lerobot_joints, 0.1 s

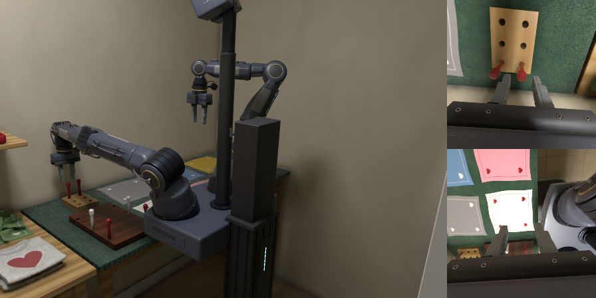R joints -42 -13 -10 112 -19 92 -55, 263 -186 403, 0 0 -100, -100 0 0, 45. L joints 6 80 40 20 -58 87 8, 700 202 124, -1 -1 -100, 0 100 -1, 36. Torso joints 572. Base. Camera -712 883 680, 59 -76 -27, -78 -62 4
{"right_j1.pos": -42.4, "right_j2.pos": -13.2, "right_j3.pos": -9.5, "right_j4.pos": 112.1, "right_j5.pos": -18.7, "right_j6.pos": 92.0, "right_j7.pos": -55.2, "right_grip.pos": 41, "left_j1.pos": 5.6, "left_j2.pos": 80.2, "left_j3.pos": 39.5, "left_j4.pos": 20.2, "left_j5.pos": -58.5, "left_j6.pos": 87.3, "left_j7.pos": 8.5, "left_grip.pos": 32, "t1.pos": 572.1, "forward.pos": 0.0, "left.pos": 0.0, "turn_left.pos": 0.0}

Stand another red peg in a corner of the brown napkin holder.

{"right_j1.pos": -42.4, "right_j2.pos": -13.2, "right_j3.pos": -9.5, "right_j4.pos": 112.1, "right_j5.pos": -18.7, "right_j6.pos": 92.0, "right_j7.pos": -55.3, "right_grip.pos": 41, "left_j1.pos": 6.7, "left_j2.pos": 81.7, "left_j3.pos": 38.8, "left_j4.pos": 21.6, "left_j5.pos": -58.5, "left_j6.pos": 84.3, "left_j7.pos": 9.1, "left_grip.pos": 32, "t1.pos": 572.2, "forward.pos": 0.0, "left.pos": 0.1, "turn_left.pos": 0.0}
